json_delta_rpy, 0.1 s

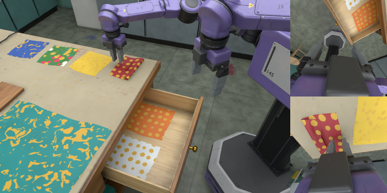R 622 -475 898, -3 2 -100, 67 -74 -4, 26. L 478 -12 1072, 0 0 -100, 0 -100 0, 94. Camera 816 384 1510, -24 -66 -71, -92 39 -4

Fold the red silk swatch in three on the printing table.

{}
